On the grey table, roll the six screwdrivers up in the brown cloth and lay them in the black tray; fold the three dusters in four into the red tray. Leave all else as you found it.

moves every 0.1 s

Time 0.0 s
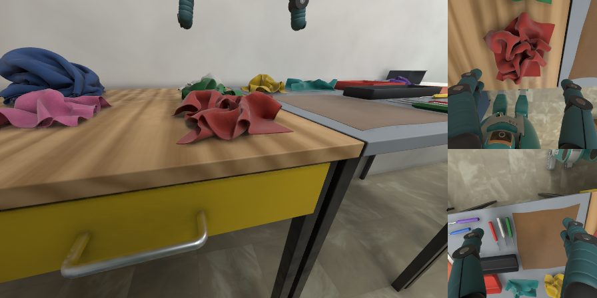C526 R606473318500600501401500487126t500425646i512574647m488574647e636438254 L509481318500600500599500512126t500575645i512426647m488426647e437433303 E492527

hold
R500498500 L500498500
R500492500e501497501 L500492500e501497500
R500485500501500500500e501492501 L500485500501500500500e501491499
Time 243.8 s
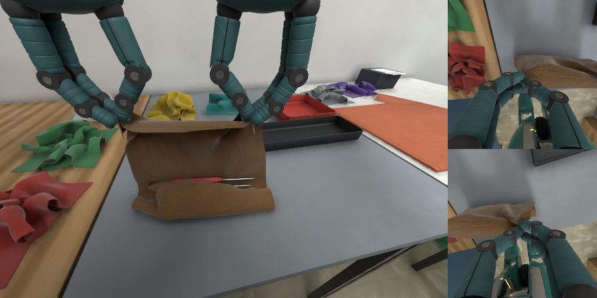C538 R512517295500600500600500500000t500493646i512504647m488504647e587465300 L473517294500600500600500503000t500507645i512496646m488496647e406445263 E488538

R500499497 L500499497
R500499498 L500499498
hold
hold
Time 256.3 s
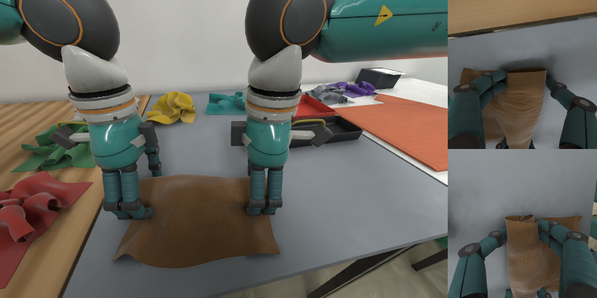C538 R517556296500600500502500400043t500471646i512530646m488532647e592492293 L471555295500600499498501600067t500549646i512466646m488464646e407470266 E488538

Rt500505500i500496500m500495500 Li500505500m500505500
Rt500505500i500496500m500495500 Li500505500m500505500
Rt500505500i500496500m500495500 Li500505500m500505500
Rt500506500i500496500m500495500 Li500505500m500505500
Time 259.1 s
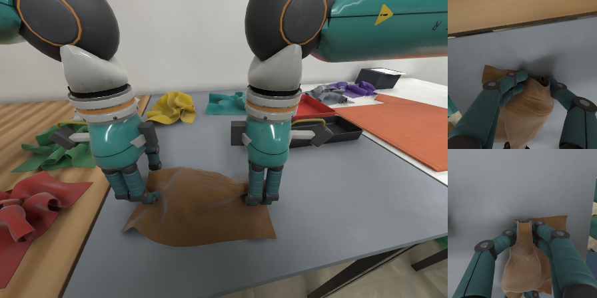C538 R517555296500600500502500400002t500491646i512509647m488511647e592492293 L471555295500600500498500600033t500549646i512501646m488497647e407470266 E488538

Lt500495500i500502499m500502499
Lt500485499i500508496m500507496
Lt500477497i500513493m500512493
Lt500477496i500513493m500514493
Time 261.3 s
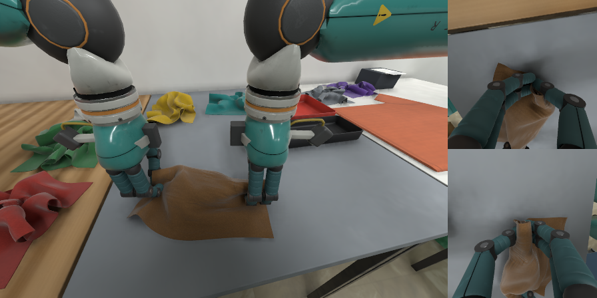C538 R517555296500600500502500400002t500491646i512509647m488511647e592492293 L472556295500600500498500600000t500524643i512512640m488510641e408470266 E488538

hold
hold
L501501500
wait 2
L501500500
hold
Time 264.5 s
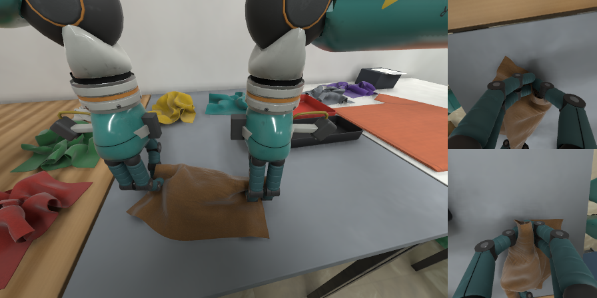C538 R517553296500600500502500400000t500492645i512508647m488511646e592491294 L473552295500600500498500600000t500524643i512512640m488510641e408468266 E488538

R500496500 L500496500
R500497500 L500496501
R501497500t500511495m500492497 L500496501
R501496500 L500496500
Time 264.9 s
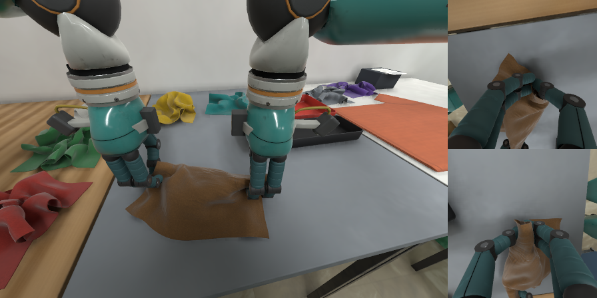C538 R517551296500600500501500400001t500492645i512508647m488511646e592490294 L473550296500600500498500600000t500524643i512512640m488510641e408467266 E488538

R500497500t500512495i500491496m500491497 L500497500
R500498500 L500497500
Rt500513494i500490496m500490496
R500499500t500515492i500488494m500488495 L500499501
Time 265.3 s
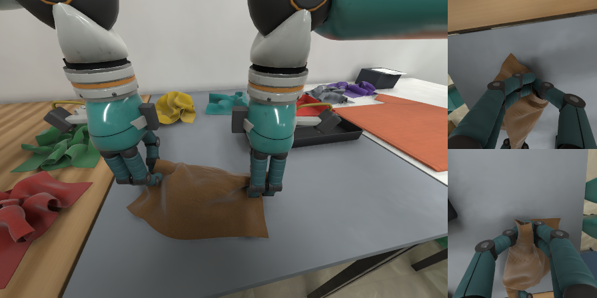C538 R517550296500600500502500400000t500492646i512508647m488511647e592489294 L473549296500600500498500600000t500524643i512512640m488510641e408467266 E488538

Rt500517491i500486494m500487494
Rt500519490i500485493m500485494
Rt500521488i500483492m500484492
hold
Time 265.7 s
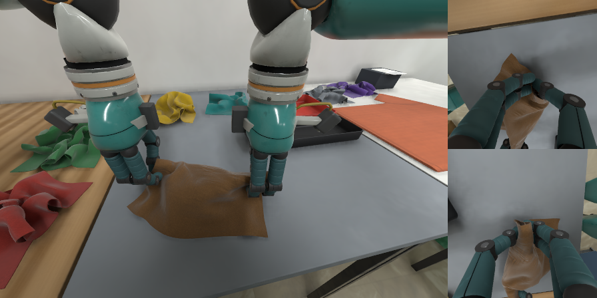C538 R517550296500600500502500400000t500492645i512508647m488510646e592489294 L473549296500600500498500600000t500524643i512512640m488510641e408467266 E488538

hold
Rm500484493
hold
hold
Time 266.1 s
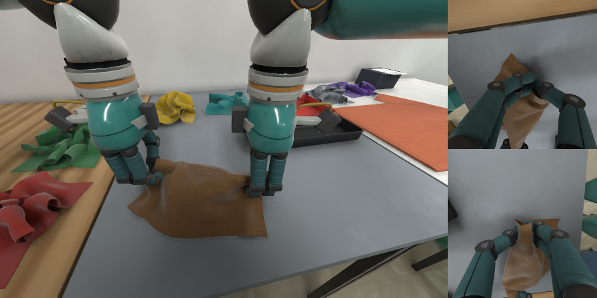C538 R517550296500600500502500400000t500492645i512508647m488510646e592489294 L473549296500600500498500600000t500524643i512512640m488510641e408467266 E488538

hold
hold
hold
hold
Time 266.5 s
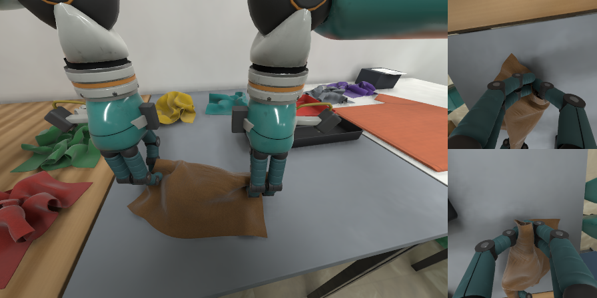C538 R517550296500600500502500400000t500492645i512507646m488510646e592489294 L473549296500600500498500600000t500524643i512512640m488510641e408467266 E488538

hold
hold
R500498500 L500498500
R500497500 L500497500
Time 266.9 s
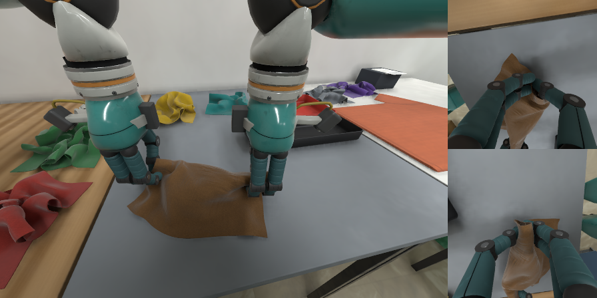C538 R517550296500600500502500400000t500492645i512508646m488510646e592489294 L473549296500600500498500600000t500524643i512512640m488510641e408466266 E488538

R500496500 L500496500
R500496500 L499495500
R500495500 L499494500
R500495500 L500494500
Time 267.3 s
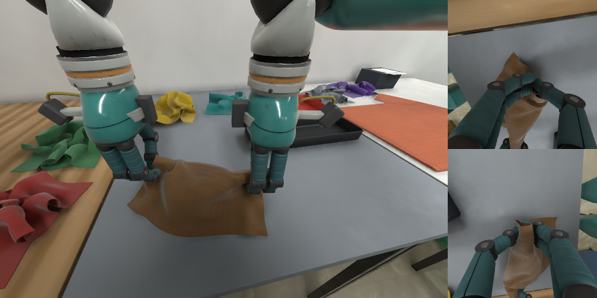C538 R517548296500600500502500400000t500492645i512508646m488510646e592488294 L473547296500600500498500600000t500524643i512512640m488510641e408465266 E488538

R500495500 L500495499
R500495500 L500495499
R500495500 L500494500
R500496500 L501494500e501493500
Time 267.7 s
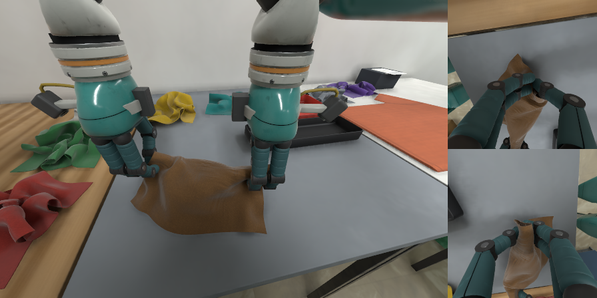C538 R517546296500600500502500400000t500492645i512508646m488510646e592487295 L473545296500600500498500600000t500524643i512512640m488510641e407464266 E488538

R500496500 L501495500e501494500
R500497500 L500496500e500496500
R501498500
L500499500
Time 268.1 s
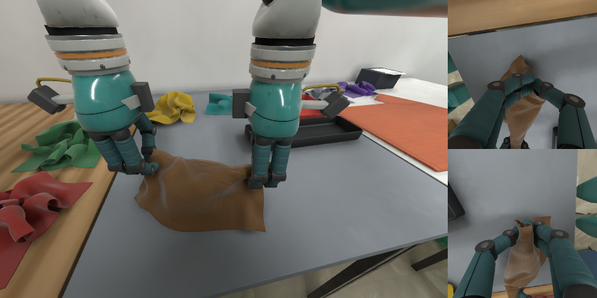C538 R518545296500600500502500400000t500492645i512508646m488510646e592487295 L473543296500600500498500600000t500524643i512511640m488510641e408462266 E488538

hold
L500499500
hold
hold
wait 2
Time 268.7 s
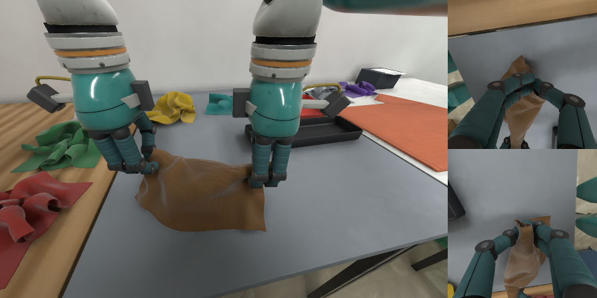C538 R518545296500600500502500400000t500492645i512508646m488510646e593487295 L473543296500600500498500600000t500524643i512511640m488510641e408462266 E488538

R500499500 L500499500
R500498500 L500498500
R500497500 L500496500
R500497500 L500495500
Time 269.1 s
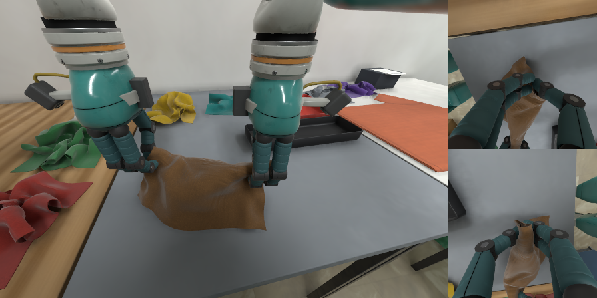C538 R518544296500600500502500400000t500492645i512508646m488510646e593486295 L473542296500600500498500600000t500524643i512511640m488510641e407461266 E488538

R500496500 L500495500
R500496500 L500495500
R500497500 L500495500
R500497500 L500495500
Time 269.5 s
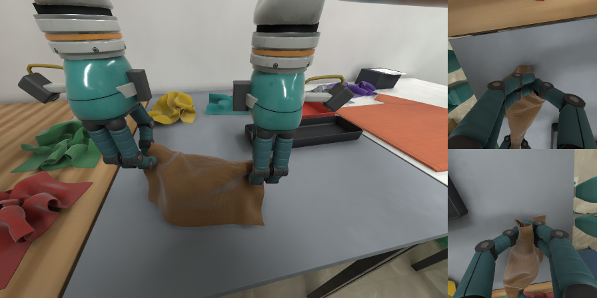C538 R518543296500600500502500400000t500492645i512508646m488510646e593486295 L473540296500600500498500600000t500524643i512511640m488510641e407460266 E488538

R500496500 L500495500
R500496500 L500495500
R500497500 L500495500
R500497500 L500495500
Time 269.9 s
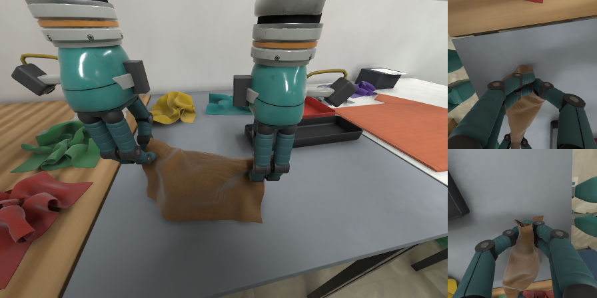C538 R518541296500600500502500400000t500492645i512508646m488510646e593485295 L473538296500600500498500600000t500524643i512511640m488510641e407459265 E488538

R499497500 L500496500
R499497500 L500497500
R500498500 L500498500
L500498500
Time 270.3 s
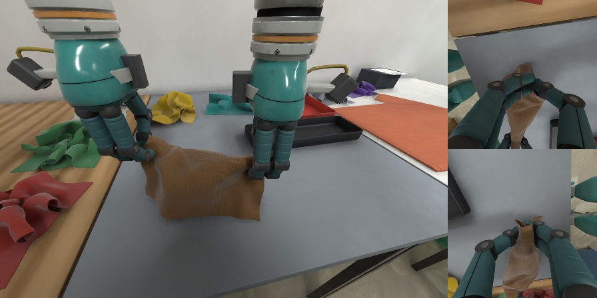C538 R517540296500600500502500400000t500492645i512508646m488510646e592484296 L473536296500600500498500600000t500524643i512511640m488510641e407458265 E488538

hold
hold
hold
hold
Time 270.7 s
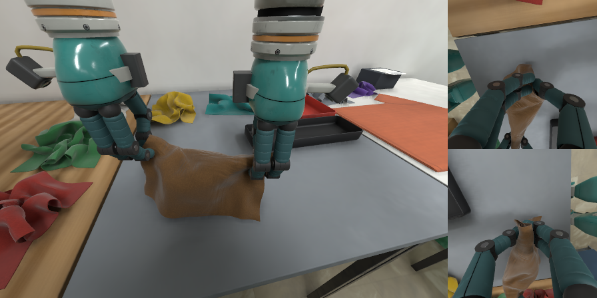C538 R517540296500600500502500400000t500492645i512508646m488510646e592484296 L473536296500600500498500600000t500524643i512511640m488510641e407458265 E488538

hold
hold
hold
hold
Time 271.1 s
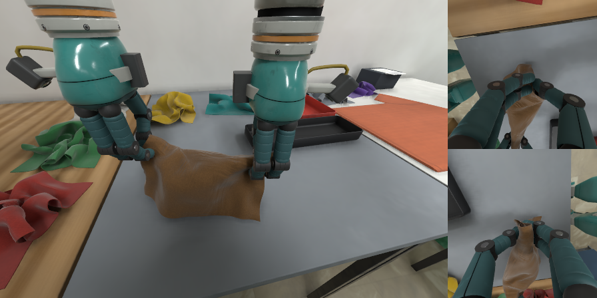C538 R517540296500600500502500400000t500492645i512508646m488510646e592484296 L473536296500600500498500600000t500524643i512511640m488510641e407458265 E488538

R500498502 L500498501500499500500
R500496504500499500500 L500497501
R500495507500498500500 L500495502501498500500
R500494508500497500500 L500494503501497500500
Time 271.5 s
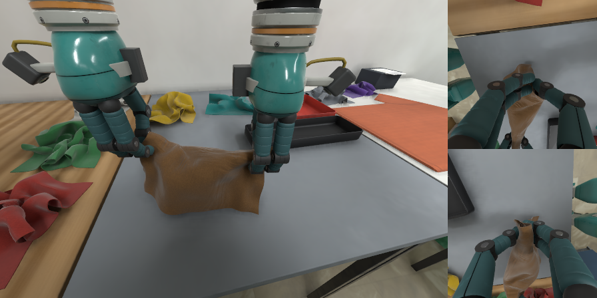C538 R517539298500600500504500400000t500492645i512508646m488510646e592483296 L473535296500600500496500600000t500524643i512511640m488510641e407458265 E488538

R500493509500497500500 L500493503500497500500
R500493509500497500500 L500494503500497500500
R500493509500497500500 L500494503500497500500
R500494510500497500500 L500495504500497500500
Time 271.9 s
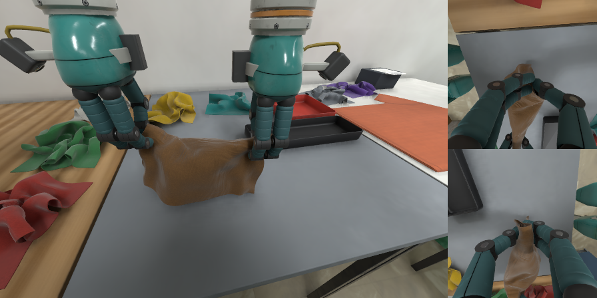C538 R517536302500600500508500400000t500492645i512508646m488510646e592481297 L473532298500600500491500600000t500524643i512511640m488510641e407456265 E488538

R500495510500497501500 L500495504500497500500
R500496510500497501500 L501496505500497500500
R500497511500498500500 L501497505500498500500
R499498511500498500500 L500498505500498500500
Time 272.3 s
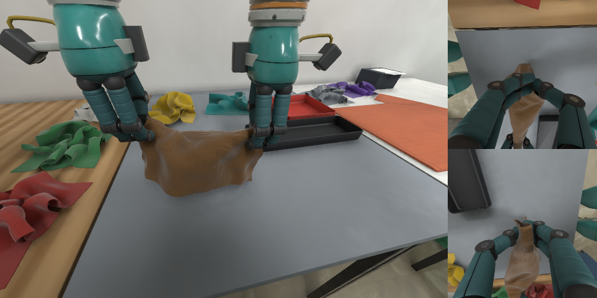C538 R517534306500600500512500401000t500492645i512507646m488510646e592480297 L473531300500600500488500599000t500524643i512511640m488510641e408456266 E488538

R499498511500498500500 L500498506500498500500
R499498511501498500500 L500498507500498500500
R499498512501498500500 L500498506500498500500
R499498511500498500500 L500498506500498500500
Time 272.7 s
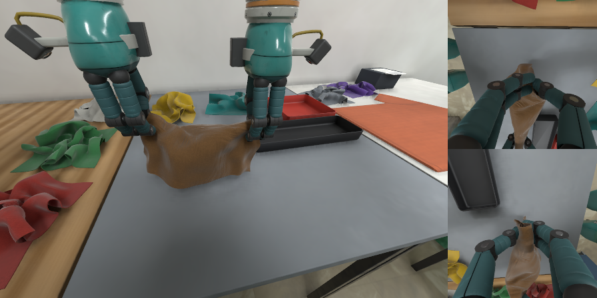C538 R517534312500600500515500401000t500492645i512507646m488510646e591479298 L473530303500600500484500599000t500524643i512511640m488510641e409456266 E488538

R499498511500498500500 L500498506500498500500
R500498511500498500500 L500498506500498500500
R500498511500498500500 L500498506500498500500
R499498511500498500500 L500498506500498500500
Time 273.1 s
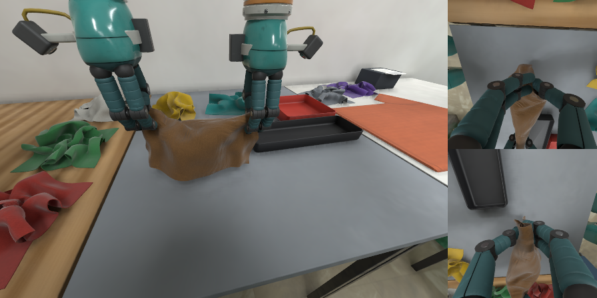C538 R517533316500600500518500402000t500492645i512507646m488510646e590478298 L473529305500600500482500598000t500524643i512511640m488510641e410455267 E488538

R499499509 L500499505501498500500
R500499507500499500500 L500499504
R500499505 L500499503500499500500
R500499504 L500499502
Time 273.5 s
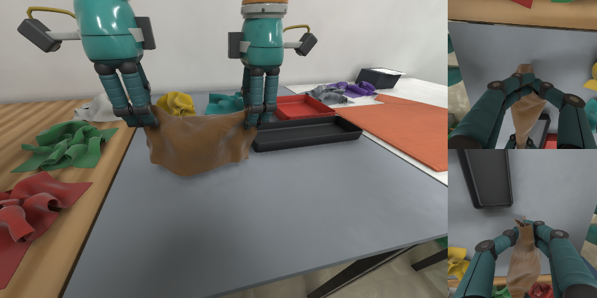C538 R516532319501600500520500402000t500492645i512507646m488510646e588477299 L473529307500600500480500598000t500524643i512511641m488510641e411455267 E488538

hold
hold
hold
hold
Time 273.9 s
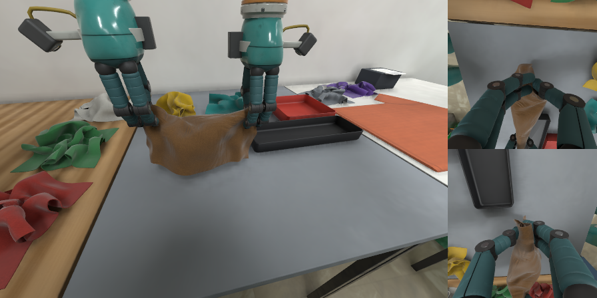C538 R516532320500600500520500402000t500492645i512507646m488510646e588477299 L473529307500600500480500598000t500524643i512511641m488510641e411455267 E488538

hold
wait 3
B500497500
B500490500
B499484500
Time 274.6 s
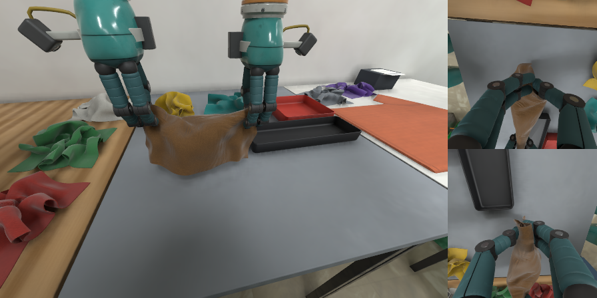C538 R518532320501600500520500402000t500492645i512507646m488510646e589477299 L474529307500600500479500598000t500524643i512511641m488510641e411455268 E488538

R502500501500499501500 B499484499
B500489499
hold
hold
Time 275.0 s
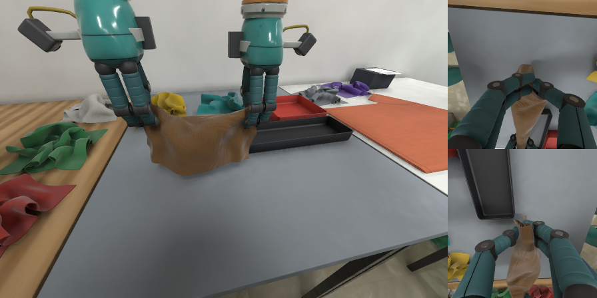C538 R516539317500600500521500402000t500492645i512507646m488510646e587483296 L472535304500600500480500598000t500524643i512511641m488510641e409462265 E488538

L498500500 B500501500
B500499500
B500497500
B500496500
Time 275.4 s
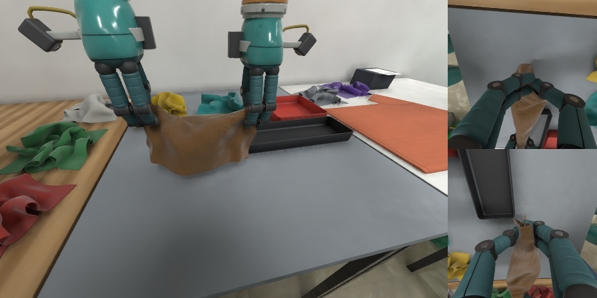C538 R516539317500600500521500402000t500492645i512507646m488510646e588483296 L473535305500600500480500598000t500524643i512511641m488510641e410462265 E488538

R500500500 B499496500
B499496500
B500495500
B500494500
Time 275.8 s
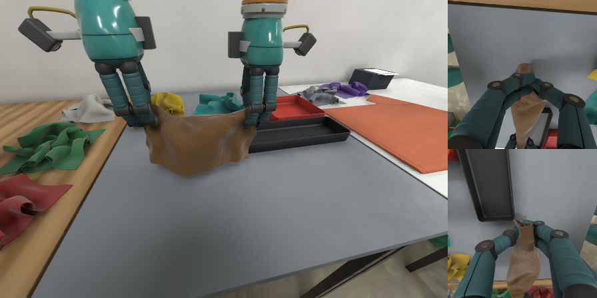C538 R512535319500600500521500402000t500492645i512507646m488510646e585480299 L469532306500600500479500598000t500524643i512511641m488510641e407459266 E488538

B500494500
B500493500
B500493500
B500493500
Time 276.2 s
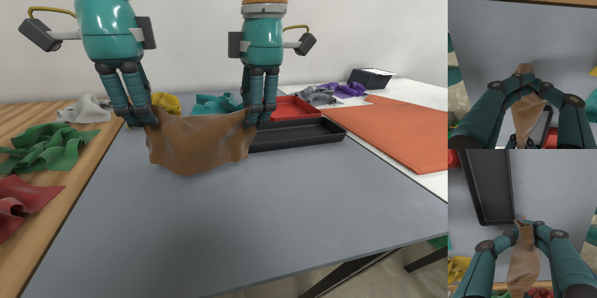C538 R513535320500600500520500402000t500492645i512507646m488510646e585480298 L470531308500600500480500598000t500524643i512511641m488510641e407458268 E488538

B500492499
B500491499
B499491500
B499491500
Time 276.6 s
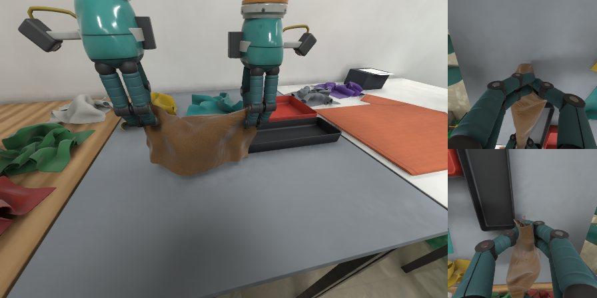C537 R508534321500600500521500402000t500492645i512507646m488510646e580479301 L465530309500600500479500598000t500524643i512511641m488510641e402457268 E488538

B500491500
B500490500
B500490500
B500490499
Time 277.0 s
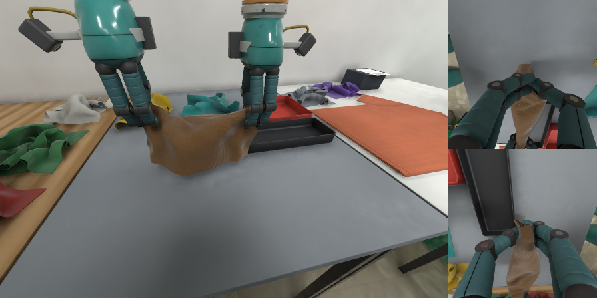C538 R513535321500600500519500402000t500492645i512507646m488510646e584480299 L470532309500600500481500598000t500524643i512511641m488510641e406459271 E488538

B499490499
B499489500
B500489500
B500489500
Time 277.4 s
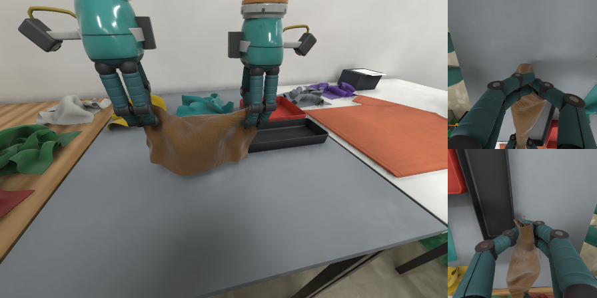C538 R513533321500600500522500403000t500492645i512507646m488510646e584478301 L469530308500600500478500598000t500524643i512511641m488510641e407457267 E488538

B500489500
B500489500
B499489499
B499489499
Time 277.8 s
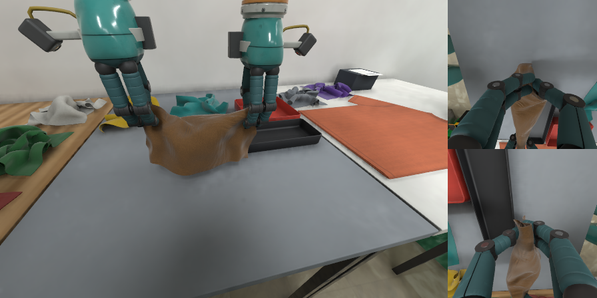C538 R513534317500600500520500402000t500492645i512507646m488510646e585479296 L470530305500600500480500598000t500524643i512511641m488510641e407457266 E488538

B500489500
B500490500
B500490500
B499490500
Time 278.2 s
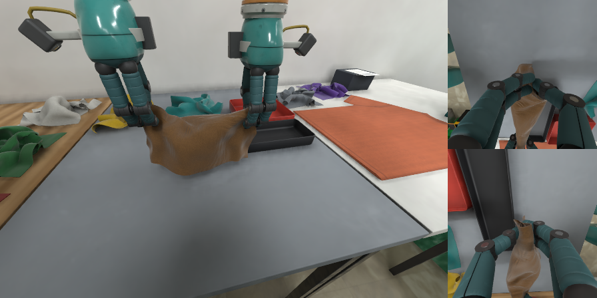C538 R514535319500600500522500403000t500492645i512507646m488510646e586480299 L471532306500600500478500598000t500524643i512511641m488510641e409458265 E488538

B499490500
B500490499
B500490499
B500491500
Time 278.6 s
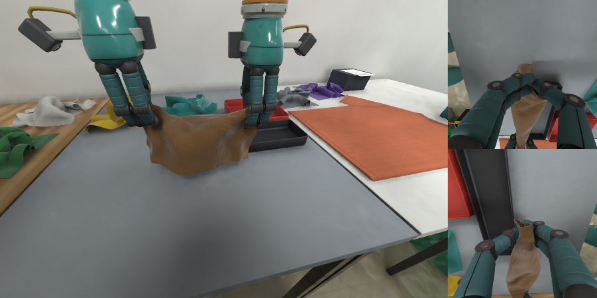C537 R512535319500600500522500402000t500492645i512507646m488510646e584479298 L469531306500600500479500598000t500524643i512511641m488510641e406458265 E488538

B500491500
B500492500
B499492500
B499493500
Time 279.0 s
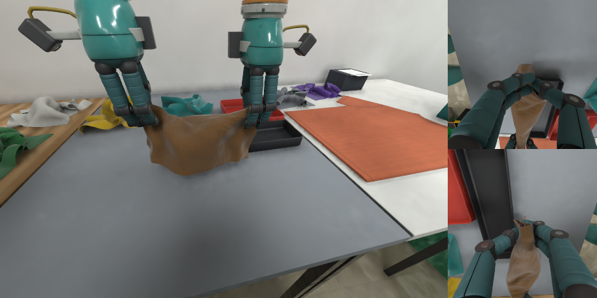C538 R513535318500600500521500402000t500492645i512507646m488510646e585480297 L470531306500600500480500598000t500524643i512511641m488510641e407458266 E488538

B500493500
B500493500
B500494500
B500495500
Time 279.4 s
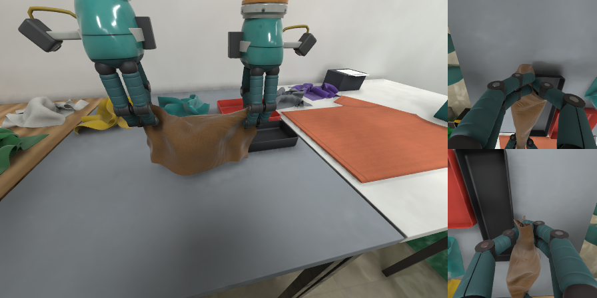C537 R513535319500600500520500402000t500492645i512507646m488510646e585480298 L470531307500600500480500598000t500524643i512511641m488510641e407458267 E488538

B500495499
B500496499
B500496500
hold
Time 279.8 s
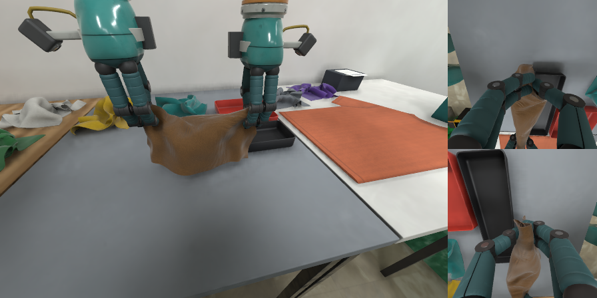C538 R515530319500600500520500402000t500492645i512507646m488510646e587475297 L472527306500600500480500598000t500524643i512511641m488510641e409453267 E488538

B500498500
B500498500
hold
hold
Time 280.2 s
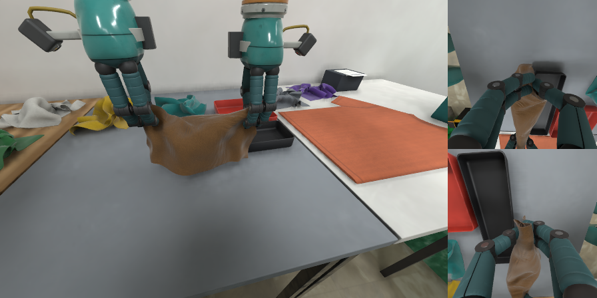C538 R515530319500600500520500402000t500492645i512507646m488510646e587475297 L472527306500600500480500598000t500524643i512511641m488510641e409453267 E488538

B500497500
B499492500
B499490500
B500493499
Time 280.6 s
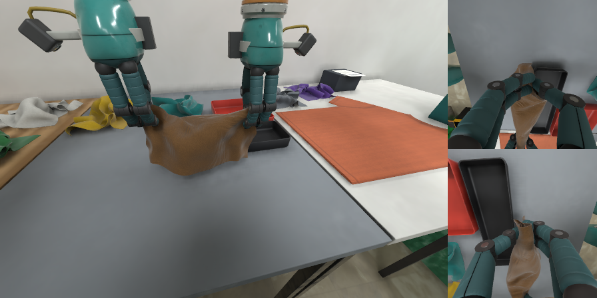C538 R513536321500600500522500402000t500492645i512507646m488510646e585481301 L470532308500600500479500598000t500524643i512511641m488510641e408459268 E488538

hold
hold
hold
hold
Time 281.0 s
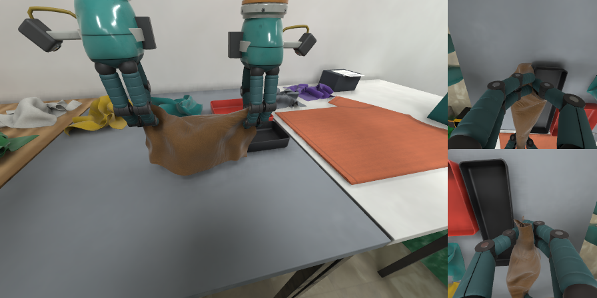C538 R513536321500600500522500402000t500492645i512507646m488510646e585481301 L470532308500600500478500598000t500524643i512511641m488510641e408459268 E488538

hold
hold
hold
hold
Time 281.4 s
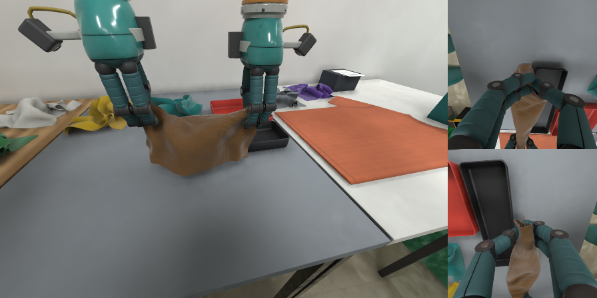C538 R511535319500600500521500402000t500492645i512507646m488510646e583480298 L468532306500600500480500598000t500524643i512511641m488510641e405458267 E488538

hold
hold
hold
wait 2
R501498502 L501498502
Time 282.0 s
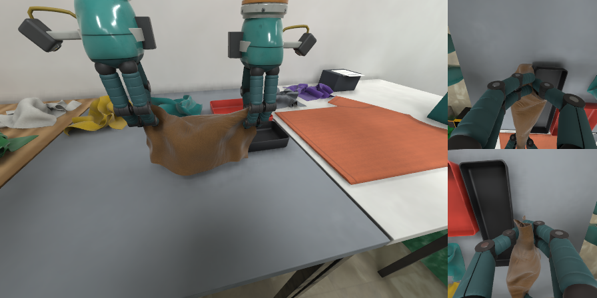C538 R511535319500600500521500402000t500492645i512507646m488510646e583480298 L468532306500600500480500598000t500524643i512511641m488510641e405458267 E488538

R502495505 L502495505
R504492509 L504492509
R505491511 L505491511
R505492512 L505492512
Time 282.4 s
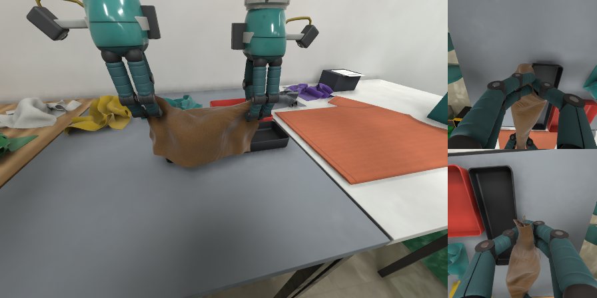C538 R513532322500600500520500402000t500492645i512507646m488510646e584478298 L469529310500600500480500598000t500524643i512511641m488510641e408457268 E488538

R504493513 L504494512
R503495514 L503495514
R503497514 L503497515
R503499515 L503499515
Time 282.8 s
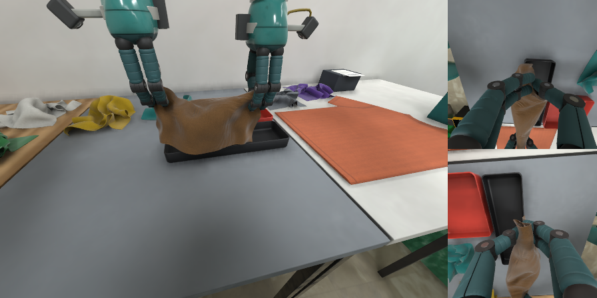C538 R514530327500600500520500402000t500492645i512507646m488510646e583477298 L471527315500600500480500598000t500524643i512511641m488510641e412457270 E488538

R503500516 L503499516
R502500516 L503499516
R502500515 L503500516
R503500515 L502500516
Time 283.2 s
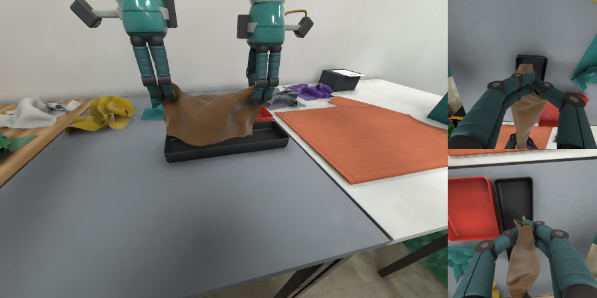C538 R515530335500600500521500402000t500492645i512507646m488510646e581476299 L472527323500600500480500598000t500524643i512511641m488510641e417458272 E488538

R503500516 L502500515
R503500516 L502500515
R502500515 L503500516
R503499515 L503499516
